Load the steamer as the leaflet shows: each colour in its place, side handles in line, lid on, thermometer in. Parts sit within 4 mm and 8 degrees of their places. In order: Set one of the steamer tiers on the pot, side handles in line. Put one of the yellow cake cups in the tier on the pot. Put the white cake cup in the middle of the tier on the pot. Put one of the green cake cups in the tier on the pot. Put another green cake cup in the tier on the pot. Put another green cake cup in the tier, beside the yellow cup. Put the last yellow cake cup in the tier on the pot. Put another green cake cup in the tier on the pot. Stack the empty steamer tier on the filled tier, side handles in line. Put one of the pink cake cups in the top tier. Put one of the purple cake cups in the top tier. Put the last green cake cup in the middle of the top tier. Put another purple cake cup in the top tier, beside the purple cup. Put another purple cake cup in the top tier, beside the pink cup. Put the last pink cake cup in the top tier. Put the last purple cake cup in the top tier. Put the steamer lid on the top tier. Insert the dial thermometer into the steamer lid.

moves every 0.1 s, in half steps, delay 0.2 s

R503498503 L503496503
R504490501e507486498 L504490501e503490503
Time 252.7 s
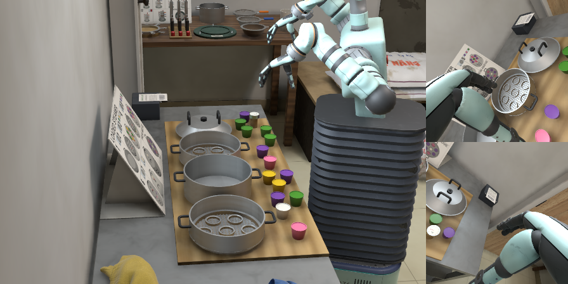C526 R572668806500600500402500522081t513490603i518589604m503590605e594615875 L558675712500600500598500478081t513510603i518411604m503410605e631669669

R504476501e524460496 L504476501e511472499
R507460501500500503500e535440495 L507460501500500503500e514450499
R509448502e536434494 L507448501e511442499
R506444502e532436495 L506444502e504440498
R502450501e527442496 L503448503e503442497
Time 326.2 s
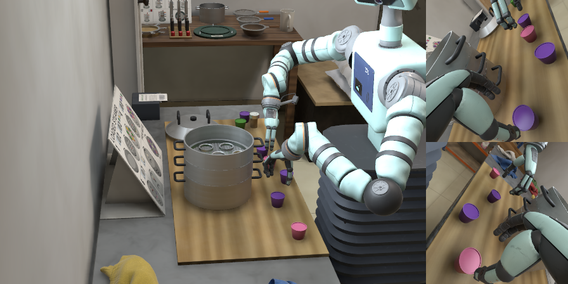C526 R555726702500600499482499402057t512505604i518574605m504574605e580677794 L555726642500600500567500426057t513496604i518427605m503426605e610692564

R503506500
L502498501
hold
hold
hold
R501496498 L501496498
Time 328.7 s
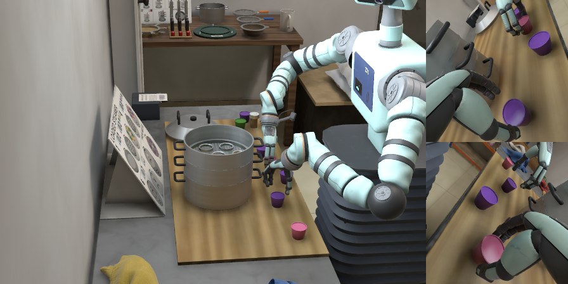C526 R554739701500600500483500402044t513511604i518567605m504568605e582684792 L555730642500600499567500426057t513496604i518427605m503426605e612694565

Rt500504500i500496500m500495500
Rt500499500i500501500m500495500
Rt500501500i499500500m499500500
R502494501t501507500i499496500m500499500
R502476501t501514498i499492499m500498499
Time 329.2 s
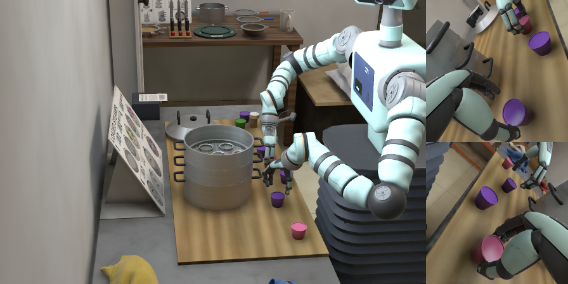C526 R555739701500600500483500402039t513512604i518564605m503562605e582684792 L555730642500600499567500426057t513496604i518427605m503426605e612694564

R501452498t501512498i500493499
R498424493500498500500t500512498i500491499m500495499
R493404489t500512498m500494499e468454497
R490398481501498498500t500514497i500490498
R485398474501496498500t501516497i500489498m501494498
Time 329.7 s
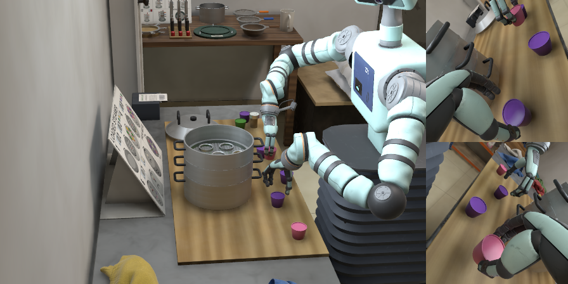C526 R554723700499600500483500401036t513515604i518563605m503563605e578676793 L555730642500600499567500426057t513496604i518427605m503426605e612694565

R478402467500496500500m501494498
R473408457500496500500t502517497
R466416446498496499500
R460424439498496499500
R455436432500496500500
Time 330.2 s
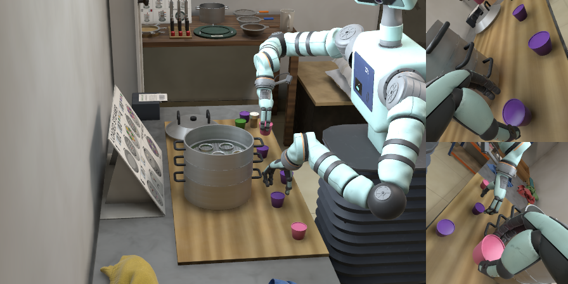C526 R546698690500600501487501401035t512515604i518562605m504562605e563662783 L555730642500600499567500426057t513496604i518427605m503426605e612694565

R451450424499496502500
R448468418499494502500
R447490420499494502500
R450524428499494502500
R460552441497494503500
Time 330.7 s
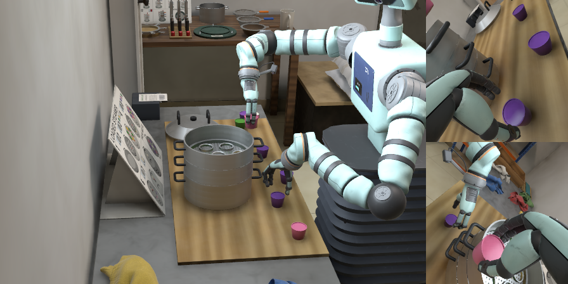C526 R532687669501600501492501400035t512515604i518562605m504562605e551656761 L555730642500600499567500426057t513496604i518427605m503426605e612694565

R479560469
R494552492
R500530503499500502500
hold
hold
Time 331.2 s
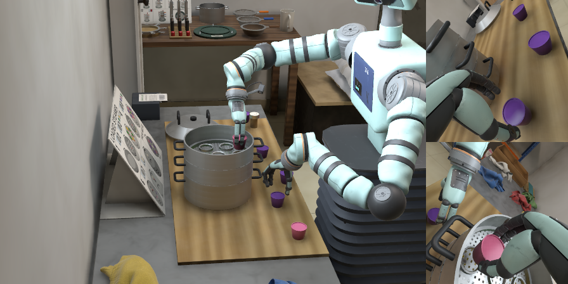C526 R526700661500600501495501400035t512515604i518562605m504562605e550664752 L555730642500600499567500426057t513496604i518427605m503426605e612694564

hold
hold
hold
R503498503
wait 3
R502510504 L503518503
R502522504 L503536505500498500500
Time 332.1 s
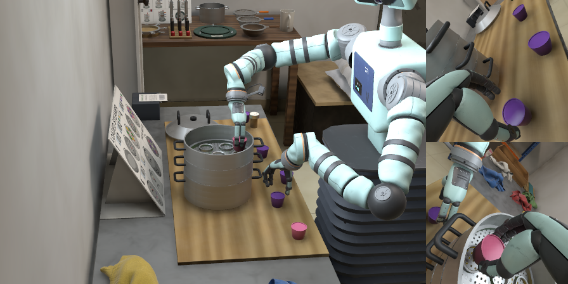C526 R526701661500600500495500400035t512515604i518562605m504562605e550665752 L555730642500600500567500426057t513496604i518427605m503426605e612694564

R503524503 L502536504
R503520503 L503526503500500500500
R503512503 L504512501
R502502501 L503502500
hold
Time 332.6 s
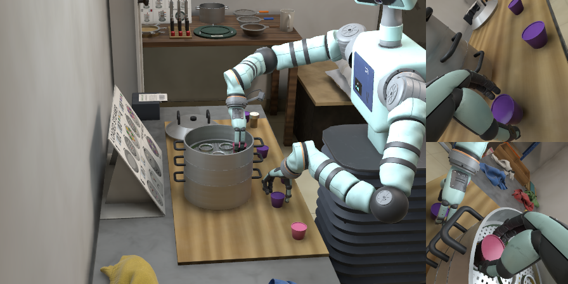C526 R526706661500600500495500400035t512515604i518562605m504562605e552668752 L555738642500600500567500426057t513496604i518427605m503426605e615697566

hold
R502498501502498501500t502513498i499492498m500496499 L499498502t500495500i500504500m500503500
Rt501504500i499497500m500499500 L499500502502500501500t500493500i500506500m500505500
R502498501500498500500t500499500i500501500m500501500 Li500506500
Ri500501500 Lt500494500i500505500m500505500
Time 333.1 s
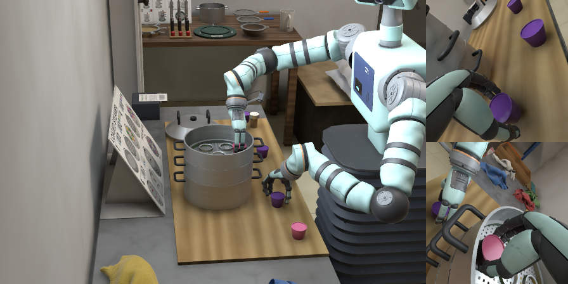C526 R526706661500600501496501400035t513515605i518562605m504562605e551668752 L555738642500600500567500426053t513494604i518428605m503427605e615697567

Rt500499500i500502500m500502500 Li500505500m500505500
Rt500498500i500502500m500503500 Lt500496500i500505500m500505500
Rt500495500i500506500m500506500 Lt500496500i500505500m500505500
R503494503t500491500i500509500m500509500 Lt500501500i500499500m500505500
R503476503t500493500 Li500499500m500505500
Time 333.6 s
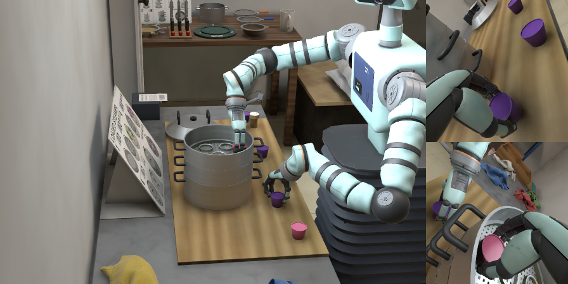C526 R526707661500600501497501400043t513511605i518566605m504566605e551668752 L555739642500600501567501426038t513487604i518436605m503436605e615698567

R502454507t500496500 L502494501t500500501i500501500m501500500
R503438528500504500500 L502474501t500493500i500505500m500500499
R505430553500508500500 L502448501t501488498i500507499m500501499
R506448580500508500500 L500420503500494500500t500490498i500505499
R507472599500508500500 L499400504500486500500t501490499i500506499m500503500
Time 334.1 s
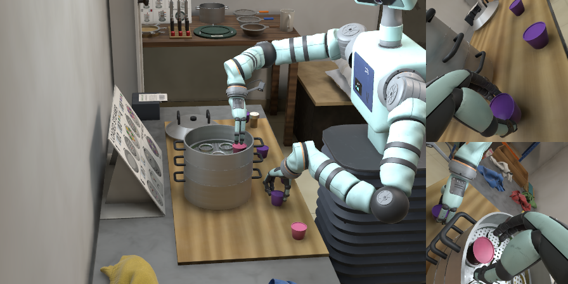C526 R526695667500600501494501400057t513505605i518574605m504573605e551661758 L555733642500600501567501426036t513486605i518437605m503437605e613695565

R506492606498508499500e536504589 L493392505498480499500t501490499i500508499
R506504606501506498500 L487390503498478499500t501488498i500509498m500504499
R504512605501504498500 L476392504500474500500t501486497i500510498e433444502
R506518603501504498500 L468396505500470500500t501484497i499511498m500505499e429438511
R506522603501504498500 L458406507500466500500i499510498e426434514
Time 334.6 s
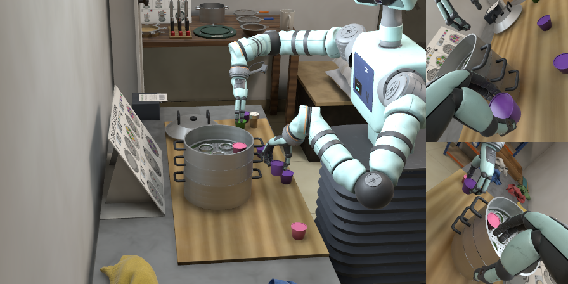C526 R528692692499600500487500401057t513504605i518574605m504573605e559660777 L553708642500600500578500438035t513485604i518437605m503438605e603685563

R506526603500504500500 L448420506500464500500e428436524
R507528602500504500500 L441440509500464500500e436450530
R505530600501504498500 L437460508500462500500e445462535
R505532598501506498500 L437480508500462500500e454478537
R505534598 L440496507499462502500
